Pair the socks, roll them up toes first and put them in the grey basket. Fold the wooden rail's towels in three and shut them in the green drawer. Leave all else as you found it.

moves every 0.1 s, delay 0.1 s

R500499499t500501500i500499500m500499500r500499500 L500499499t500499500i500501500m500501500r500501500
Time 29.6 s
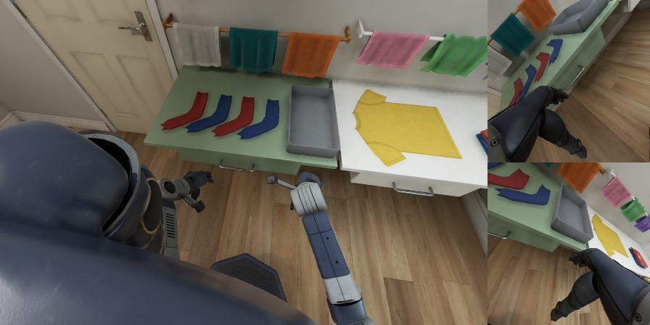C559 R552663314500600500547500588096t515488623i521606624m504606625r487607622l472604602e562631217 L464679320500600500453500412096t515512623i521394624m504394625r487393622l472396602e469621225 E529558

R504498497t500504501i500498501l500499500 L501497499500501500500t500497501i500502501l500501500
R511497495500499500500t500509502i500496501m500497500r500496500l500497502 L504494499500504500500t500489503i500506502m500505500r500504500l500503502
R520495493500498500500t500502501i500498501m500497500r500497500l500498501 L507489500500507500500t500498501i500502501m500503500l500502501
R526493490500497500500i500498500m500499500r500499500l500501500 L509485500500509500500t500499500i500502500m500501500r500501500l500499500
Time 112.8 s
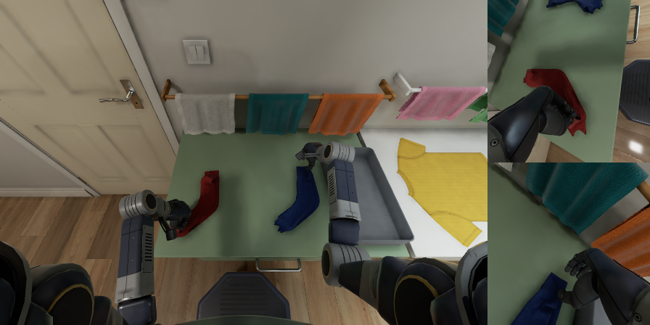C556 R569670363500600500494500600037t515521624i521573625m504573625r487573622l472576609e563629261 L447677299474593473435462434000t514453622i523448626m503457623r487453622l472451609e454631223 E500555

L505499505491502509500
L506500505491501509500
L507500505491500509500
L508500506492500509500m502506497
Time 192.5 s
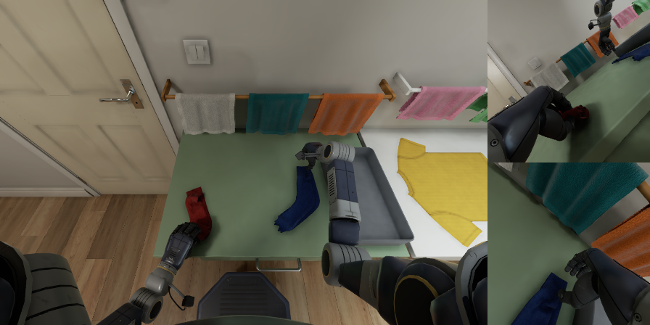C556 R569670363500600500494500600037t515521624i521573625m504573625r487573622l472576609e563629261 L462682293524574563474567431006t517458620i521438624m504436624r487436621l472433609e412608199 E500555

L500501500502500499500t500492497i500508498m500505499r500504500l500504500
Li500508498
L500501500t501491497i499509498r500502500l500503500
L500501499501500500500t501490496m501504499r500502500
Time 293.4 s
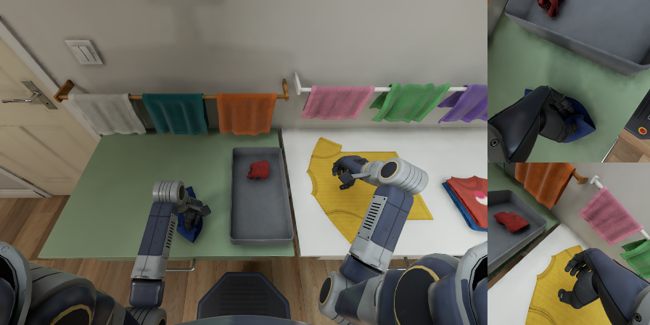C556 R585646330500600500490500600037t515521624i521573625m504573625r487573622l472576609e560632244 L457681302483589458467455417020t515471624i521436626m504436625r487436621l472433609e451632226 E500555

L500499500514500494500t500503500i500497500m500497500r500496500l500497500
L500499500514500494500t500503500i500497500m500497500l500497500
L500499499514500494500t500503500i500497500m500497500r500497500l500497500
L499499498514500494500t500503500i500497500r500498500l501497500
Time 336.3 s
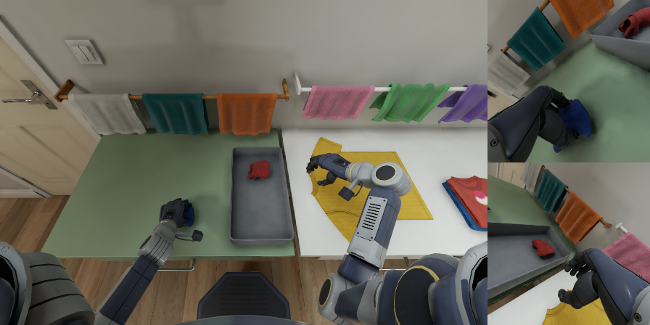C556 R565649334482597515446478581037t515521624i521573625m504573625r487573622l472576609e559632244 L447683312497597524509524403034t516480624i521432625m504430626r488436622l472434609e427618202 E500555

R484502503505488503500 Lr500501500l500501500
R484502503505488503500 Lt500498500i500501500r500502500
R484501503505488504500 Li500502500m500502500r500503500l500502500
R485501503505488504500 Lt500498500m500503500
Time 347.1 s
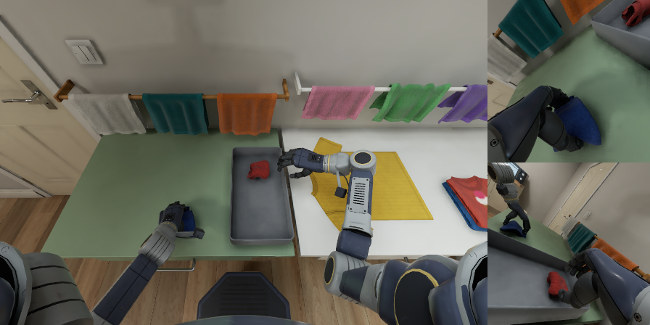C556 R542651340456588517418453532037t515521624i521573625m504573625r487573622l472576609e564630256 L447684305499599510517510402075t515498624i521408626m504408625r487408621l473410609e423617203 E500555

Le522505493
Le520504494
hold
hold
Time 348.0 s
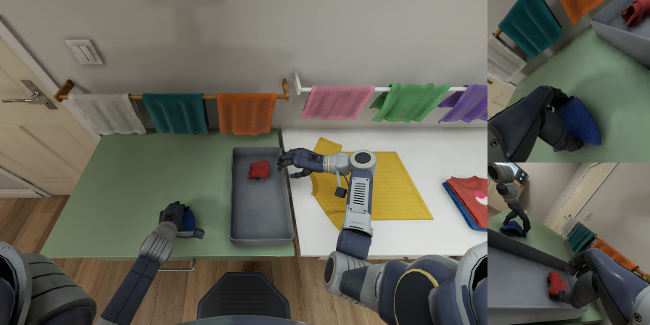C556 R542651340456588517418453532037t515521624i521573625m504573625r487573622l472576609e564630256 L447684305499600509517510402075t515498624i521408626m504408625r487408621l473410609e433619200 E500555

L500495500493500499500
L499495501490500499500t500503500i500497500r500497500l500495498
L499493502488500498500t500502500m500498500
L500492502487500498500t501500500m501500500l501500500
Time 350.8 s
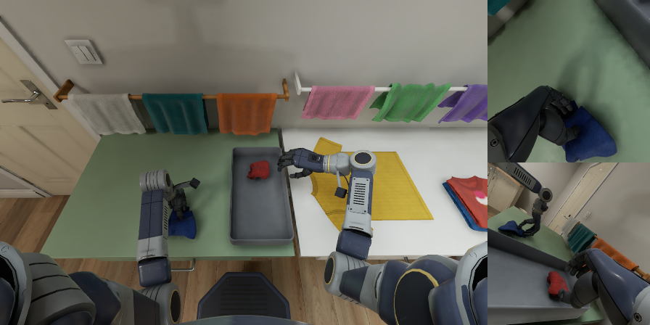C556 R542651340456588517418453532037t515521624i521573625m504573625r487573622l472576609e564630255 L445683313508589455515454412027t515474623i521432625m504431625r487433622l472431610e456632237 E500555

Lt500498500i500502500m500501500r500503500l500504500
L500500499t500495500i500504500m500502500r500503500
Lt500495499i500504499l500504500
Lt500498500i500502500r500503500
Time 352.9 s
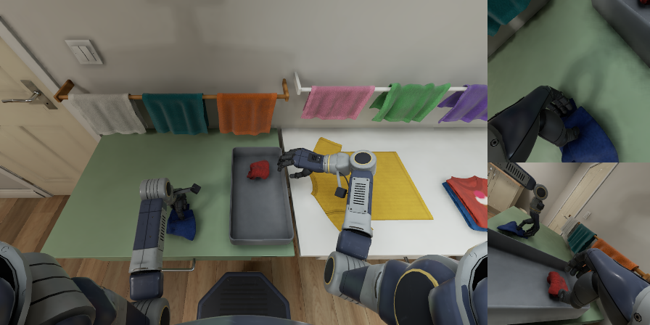C556 R542651340456588517418453532037t515521624i521573625m504573625r487573622l472576609e564630256 L445683315506593464517463408038t515480624i521428625m504426625r487426622l472425610e452632232 E500555

L499500502505500501500t500507500i500488500m500489500r500494500l500492500
L499501502505500500500t500501500i500493501m500494501r500499500l500498500
L499501501504500500500t500507500i500487500m500490500r500494500l500494500
L499501501503500501500t500502500i500492500m500495500r500498500l500498500
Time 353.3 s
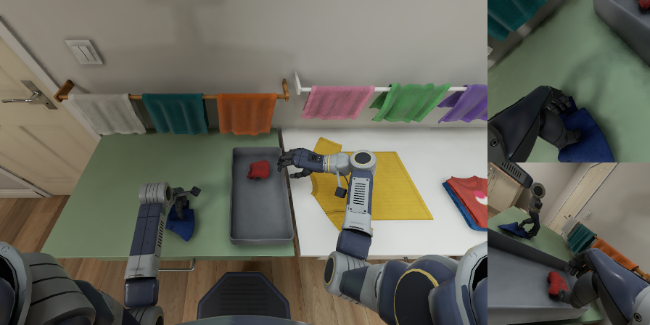C556 R542651340456588517418453532037t515521624i521573625m504573625r487573622l472576609e564630256 L445683316506596471517471406050t515484624i521420625m504418625r487421622l472419609e450632229 E500555

L499502501502500501500t500507500i500487499m500490500r500493500l500495500
L499502501502500500500t500502500i500492500m500495501r500498500l500498500
L499502501t500507500i500488499m500491500r500494500l500494500
L499502501501500501500t500503500i500493500m501495500r500498500l500498500
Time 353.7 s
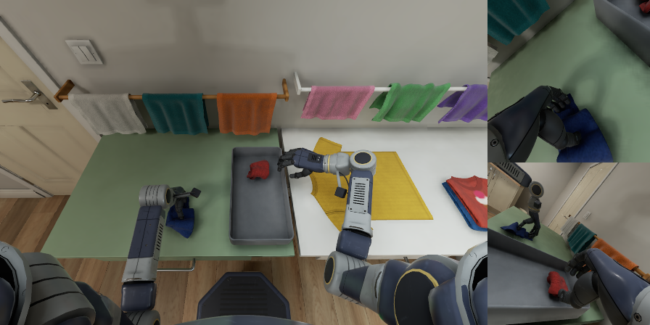C556 R542651340456588517418453532037t515521624i521573625m504573625r487573622l472576609e564630256 L445683317505597475517474405063t515489624i521411625m504411625r487416622l472413609e449632228 E500555

L499502502502500501500t500507500i500490499m501491500r500494500l501495499
Lt500503500i500494500m500495501r500497500l501499500
L499502501501500500500t500506500i500492499m500493500r500494500l500494498
L499502501501500500500t500503500i500496500m500495500r500497500
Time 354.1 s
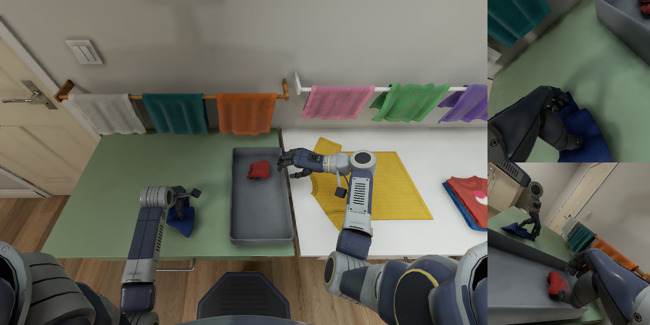C556 R542651340456588517418453532037t515521624i521573625m504573625r487573622l472576609e564630256 L445683319504597478517478404076t515495624i521403625m504406625r487410622l473409609e448632227 E500555

L499502501501500500500t500506500i500495499m500493500r500495500l500495498
L499502501t500503500i501498500l500497499
L499502501501500500500t500505500i501496500m500493500r500495500l500496498
L499502501t500503500i501499500m500495500r500498500
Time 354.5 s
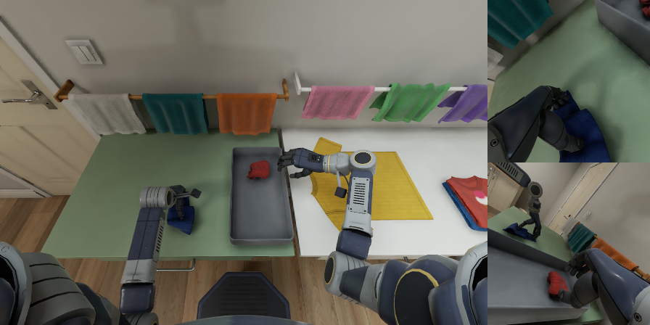C556 R542651340456588517418453532037t515521624i521573625m504573625r487573622l472576609e564630256 L444683320504598480517480404084t515500624i521399624m504402625r487406622l473405607e448632227 E500555

L499502501500500500500t500505500i500501501m500492500r500495500l500496498
L499502502500500500500t500503500i499504501m499494501r500498500
L499502501500500500500t500505500i499500501m499492501r501495500l499494497
L499502500500500500500t501502500i500501500m500494500r501498500l499496498
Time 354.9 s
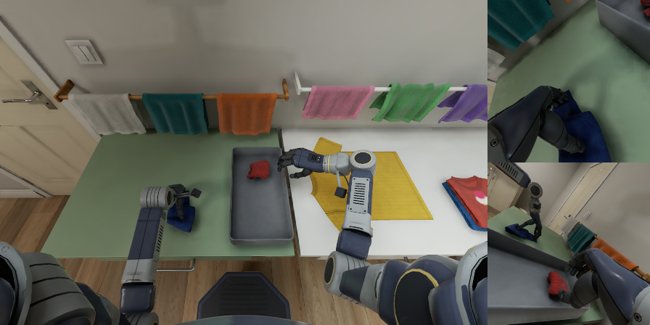C556 R542651340456588517418453532037t515521624i521573625m504573625r487573622l472576609e564630256 L444683321503598482517482403091t514505624i521400625m504398625r487401622l473404606e448632227 E500555

L499502500500500500500t501503500i500498500m500493500r500496500l499495498
L499502500500500500500
L499502500m500497500
Lm500499500
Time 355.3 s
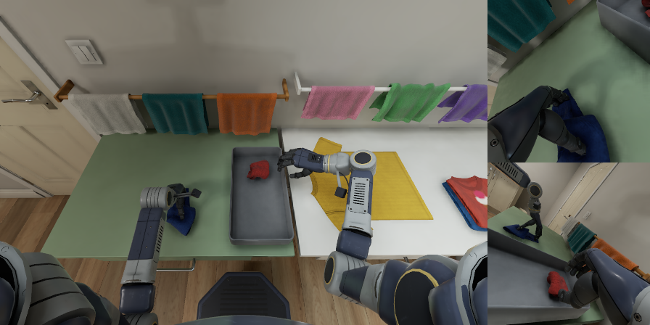C556 R542651340456588517418453532037t515521624i521573625m504573625r487573622l472576609e564630256 L444683322503599483517483403096t515508624i521397625m504393625r487397622l472399604e448632227 E500555

Lt500496501i500502500m500501500r500504500l500502501
Lt500491502i500504501m500503500
Lt500490502i500504501m500504500
L500502498i500503501r500502500l500501501
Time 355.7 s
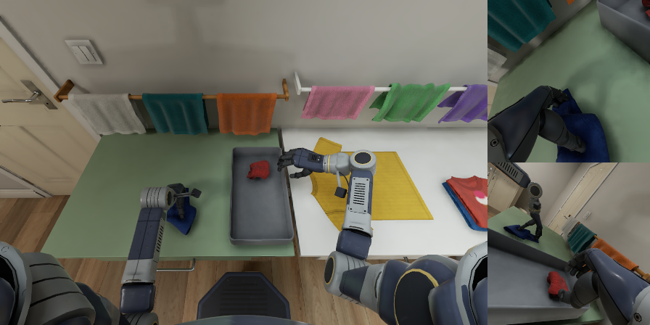C556 R542651340456588517418453532037t515521624i521573625m504573625r487573622l472576609e564630256 L444683322503599483517483403088t516501626i521401626m504395625r487401622l472401605e448632227 E500555

Lt500499500i500501500
Lt500502500l500502501
Lt500504499i500499500m500501501r500501500
hold
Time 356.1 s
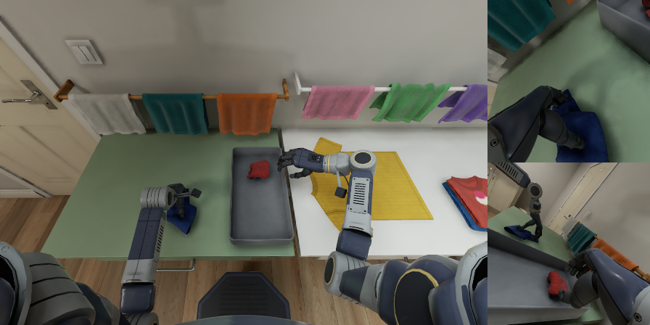C556 R542651340456588517418453532037t515521624i521573625m504573625r487573622l472576609e564630256 L444683322503599483517483403087t515501626i521402626m504396625r487402622l472403606e448632227 E500555

Lt500503499i500499500
hold
L499501498i500499499
L499498498498500500500t500502499m500501500r500498500l500498499
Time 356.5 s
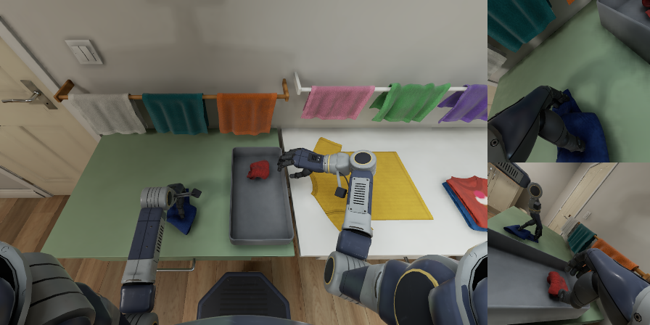C556 R542651340456588517418453532037t515521624i521573625m504573625r487573622l472576609e564630256 L444683322503599483517483403090t515504625i521401626m504396625r487402622l472403606e448632227 E500555

L500494499497501499500t500504499i500498499m500503500r500496500l500496498
L500490501497502499500m500503500
L500489501497502499500t500499500i500496498m500501500r500501500l500499499
L500491501497502500500t500492501m500501500l500501501
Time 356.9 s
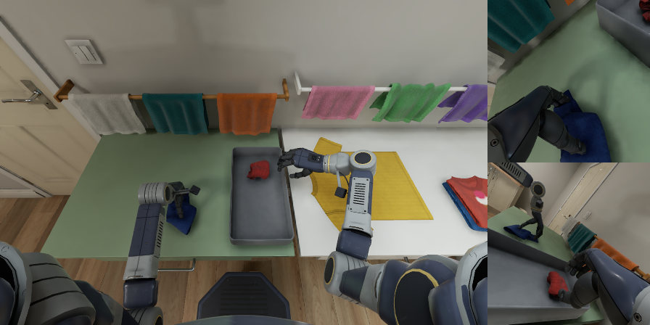C556 R542651340456588517418453532037t515521624i521573625m504573625r487573622l472576609e564630255 L444680322503598480515479403091t515507624i521404627m504399625r487399622l472400605e450632229 E500555

L500494501497503500500t500497500i500494498m500502500r500501500l500502501
L499496500498503500500t500499500i500497498m500505500r500502500
L500497501499503500500t500499499i500503498m500505500r500504500l500502501
L500498501t500498500m500505500
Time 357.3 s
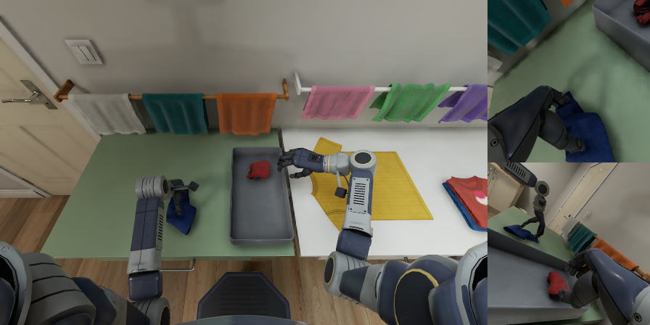C556 R542651340456588517418453532037t515521624i521573625m504573625r487573622l472576609e564630255 L444678322503597476511476404085t515503625i520404627m504402625r487402622l472403606e453632233 E500555

L500498500499502500500t500491501i500498499m500502500
L500498500499503500500t500498500i501496499m500502500
L500498501499503499500t500496500i500504500m500505500r500504500l500504502
L499498501499503500500t500498499i500508499
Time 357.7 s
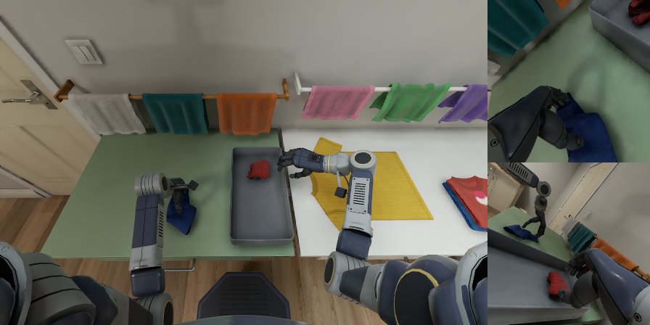C556 R542651340456588517418453532037t515521624i521573625m504573625r487573622l472576609e564630255 L444677323502597474507474404077t515497625i521404626m504406625r487405622l472404607e454632235 E500555

L499498501500503500500t500496500i500510500m500505500r500504500l500504502
L500499501500502500500t500496500i500505500m500505500r500504500l500504501
L500499500499502500500t500495500i500506500m500505500r500504500l500505501
L500499500499503500500m500505500r500505500l500504500
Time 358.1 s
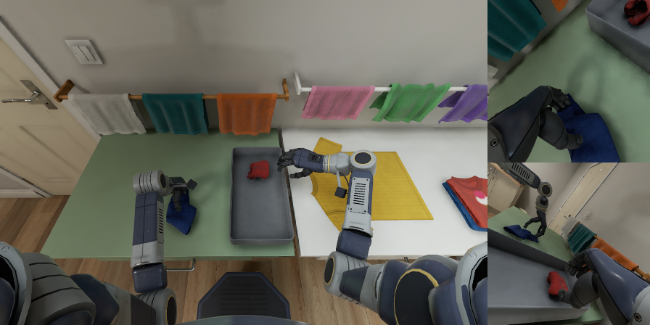C556 R542651340456588517418453532037t515521624i521573625m504573625r487573622l472576609e564630255 L444676324501596473503473404063t515492624i521415625m504413625r488411622l473414610e456632237 E500555

L500499501499503500500t500496500i500505500m500505500r500505500l500500499
L500499501499502500500t500496500m500505500r500505500
L500499501499502500500t500491500i500505500m500502500r500508500l499503498
L499499501499503500500t500499500i500502500m500502500r500501500l499500499
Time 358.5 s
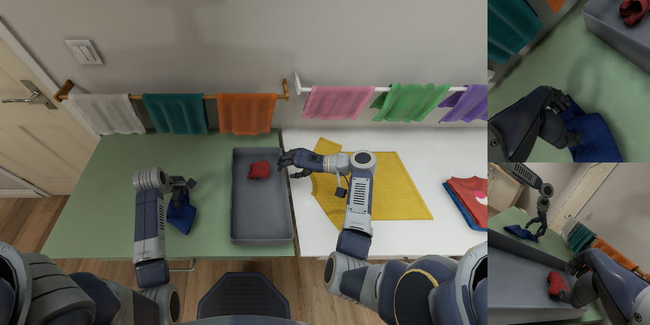C556 R542651340456588517418453532037t515521624i521573625m504573625r487573622l472576609e564630255 L444676324500596472499472404052t515486624i521420625m504419625r488418622l473418611e457632239 E500555

L499499501499503500500t500496500i500505500m500505500r500505500l499502498
L500499501500503500500t499497500i500504500r500505500
L500500501500502500500i500505500m500505500l500502499
L501500501499502500500t500496500i500504500m500505500r500505500l500505500
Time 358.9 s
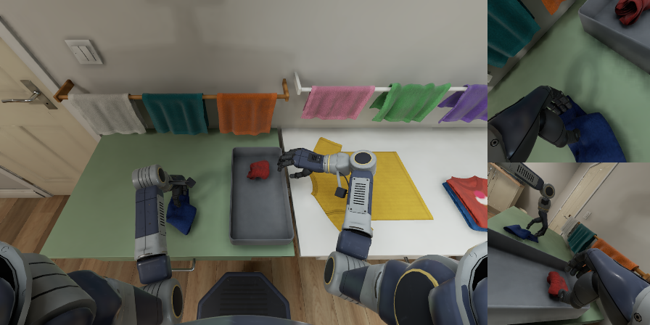C556 R542651340456588517418453532037t515521624i521573625m504573625r487573622l472576609e564630255 L444676325499596471495471405043t515482624i521425625m504424625r488424622l472420609e458632241 E500555

L501500501499502500500t500496500i500505500m500505500r500506500l500506500
L500500502499502500500t500496500i500504500m500505500l500506500
L500500502499502500500t500496500l500504500
Lt500494499i500503500
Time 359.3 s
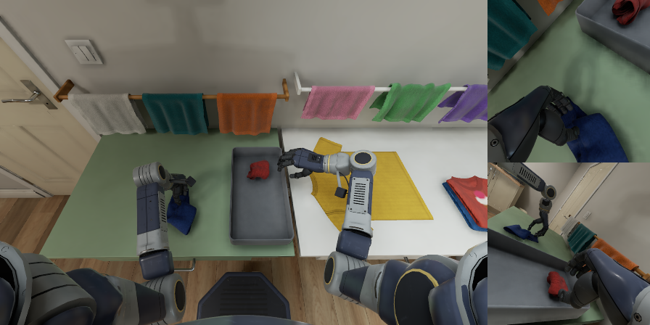C556 R542651340456588517418453532037t515521624i521573625m504573625r487573622l472576609e564630255 L444676326498595469492469405033t515478624i521430625m504430625r488430622l472427609e459632244 E500555

Lt500499500i500501500m500501500
Lt500496500i500502500m500502500
Lt500501500i500499500m500501500
Lt500499500i500501500r500503500l500503500
L500500501500501500500t500494499i500504500m500502500
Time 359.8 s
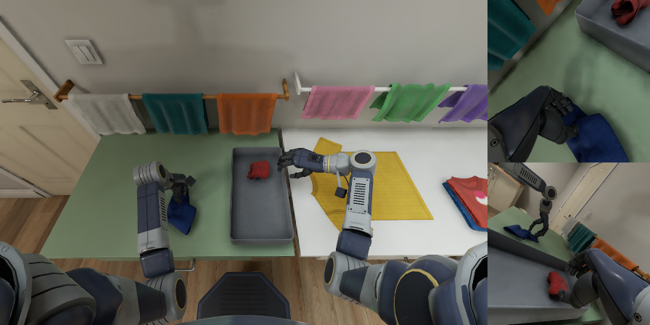C556 R542651340456588517418453532037t515521624i521573625m504573625r487573622l472576609e564630255 L444676326498595469492469405028t515474624i521432625m504432625r488430622l472428609e460632244 E500555

L501501503499502500500t500496500m500505500r500505500l500505500
L501501503499503500500t500499500i500501500m500501500
L500501502t501491498i500505499m500503499r500505500l500505500
L500502502499502500500t500497500i500504500m500504500l500504500
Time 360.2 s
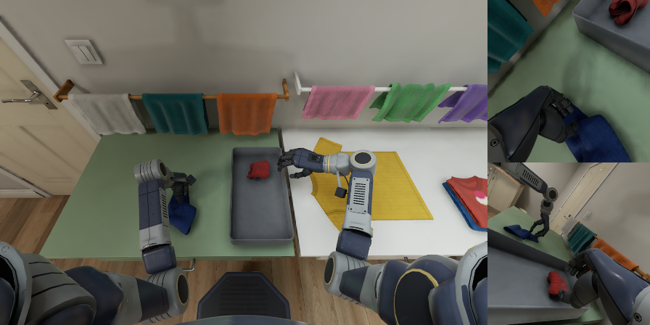C556 R542651340456588517418453532037t515521624i521573625m504573625r487573622l472576609e564630255 L444677327497595468489468406021t515471624i521435625m504434625r488435622l472433609e460631246 E500555

L500502501499502500500i500504500r500506500l500505500
L500502500499502500500t499500501i500503500m500504500l500504500
L501503500500502500500t500498501i500504500m500505500r500504500l500504500
L501505500t500497500
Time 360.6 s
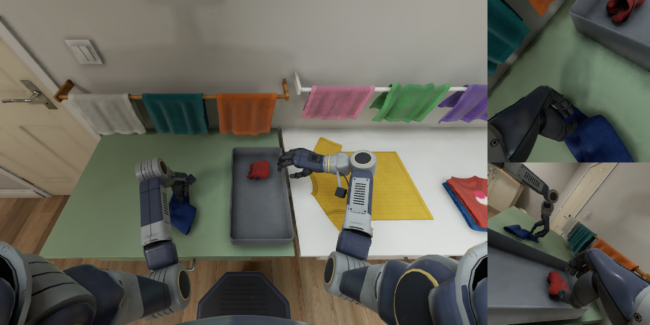C556 R542651340456588517418453532037t515521624i521573625m504573625r487573622l472576609e564630255 L444678328496594466486466407012t515467624i521440625m504439625r488441622l472439609e461631248 E500555

L500508499t500499500i501500500m499500500r500503500l500503500
L500513499t501491497i500504498m500502499r500505500l500505500
L500514499t500499500i500501500m500501500r500501500l501501500
L500511498t500497499i500502500m500502500r500503500l501503500
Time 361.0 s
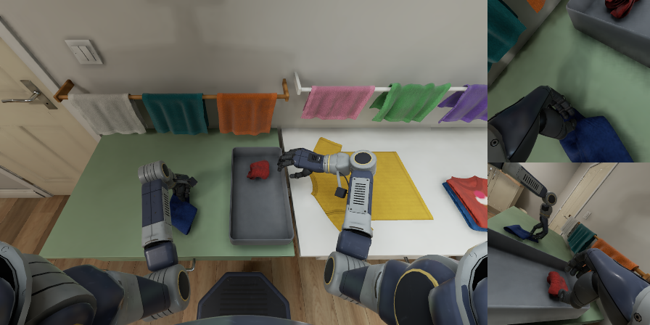C556 R542651340456588517418453532037t515521624i521573625m504573625r487573622l472576609e564630255 L444683328496594467486466407002t516461623i521444624m504443625r488446622l472444609e461631248 E500555

L499506497t500499500
L499503496t500501500i500499500m500499500r500499500l500499500
L499501496501501500500t499506501i500494501m500494501r500492500l500493500
L499501495503501500500t499509501i500492500m500492501r500493499l499491500
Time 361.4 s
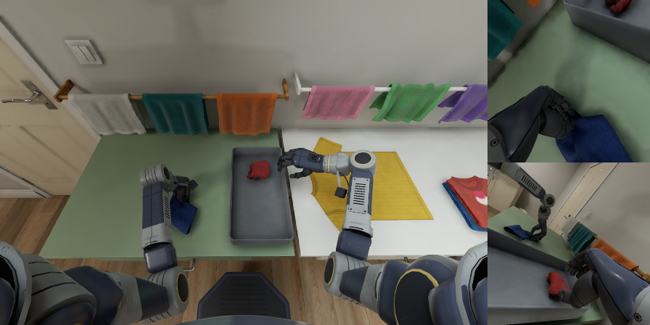C556 R542651340456588517418453532037t515521624i521573625m504573625r487573622l472576609e564630255 L444685328495595468485467407004t515463623i521443625m504444624r488444622l473442609e460631246 E500555

L499501495505500499500t500509501i500491501m500490502r500492499l499491500
L499501494505500499500i500490501m500489502r500491500l500493500
L499501494504500499500t500506500i500489501m500487502r500491501l501493500
L499502495504500499500i500489501m500487502
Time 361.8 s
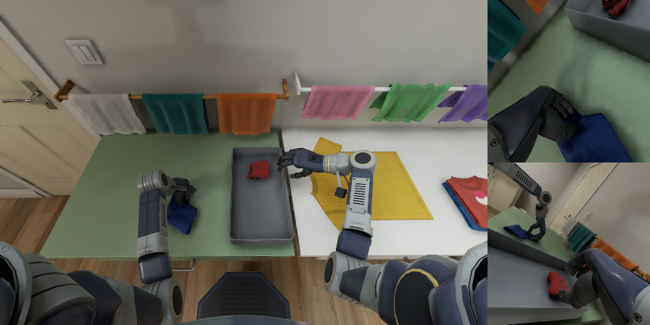C556 R542651340456588517418453532037t515521624i521573625m504573625r487573622l472576609e564630256 L444685326496597475485474405021t515472624i521435625m504436624r488434621l472432609e457632240 E500555

L499502496504500499500t500506500i500488501m500486502r500495500l500495500
L499502495504500499500i500489501m500488502r500495500
L499503495503500499500t500504500i500490500m500488502r500495500l500496500
L499503496502500499500r500498500
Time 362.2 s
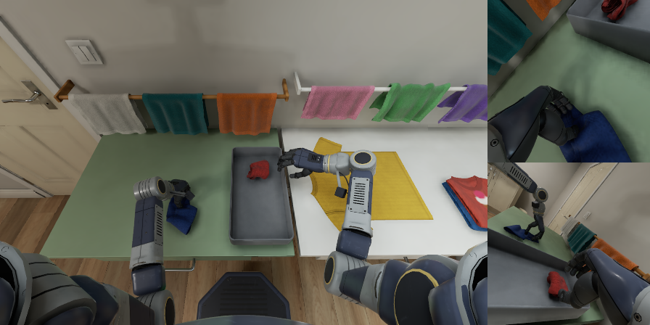C556 R542651340456588517418453532037t515521624i521573625m504573625r487573622l472576609e564630256 L444684325497598481484481403036t515477624i521426625m504427624r488428622l472427609e454632235 E500555

L499503496501500499500
Lt500497500i500498500m500496501r500503500l500502500
L500503498500500500500t501491499i500504500m500500501
Lt501485497i500508499m500503500
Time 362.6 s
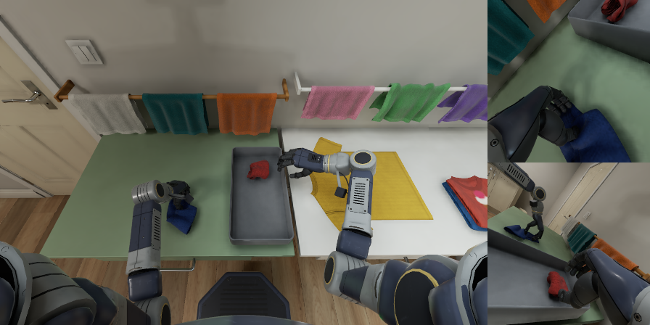C556 R542651340456588517418453532037t515521624i521573625m504573625r487573622l472576609e564630256 L444684325498599483484483403037t515476624i521423625m504425624r488428622l473426609e453632233 E500555

Lt501483496i500510499m500504500
Lt501491497i500506499r500501500l500502500
Lt500498500i500503500m500502501r500502500l500503500
Lt500503502i500500501r500503500l500504500
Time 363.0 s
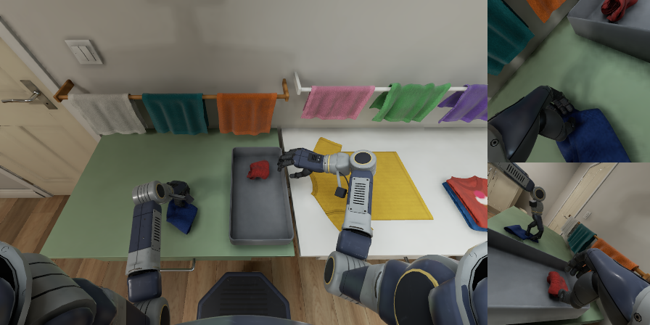C556 R542651340456588517418453532037t515521624i521573625m504573625r487573622l472576609e564630255 L444685325498599483484483403014t516461620i521433624m504430623r488430622l472428609e453632232 E500555

Lt499505502i500499501r500503500
Lt499505502r500503500l500502500
Ll500502500
Lt500504501i500499500
